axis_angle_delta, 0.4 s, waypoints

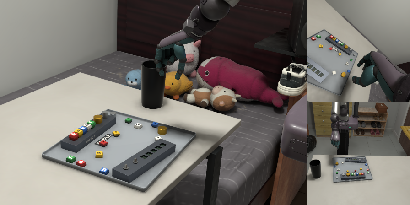R 539 -23 204, -1 0 -100, 99 11 -1, 21, tips 15 21 125, 15 70 125, 6 43 74, -10 40 66, -21 39 60. Base. Camera -109 1058 675, 49 -77 -41, -83 -56 5

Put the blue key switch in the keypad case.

position: 5.0 -2.3 -11.5; rotation: 0.01 -0.16 0.99 4.6; gripper: 1.2; thumb: 0.0 0.8 -0.1; index: 0.0 -0.7 -0.1; middle: 0.0 0.0 -0.1; ring: 0.0 0.0 -0.1; little: 0.0 0.0 -0.1
base: 0.0 0.0 0.0
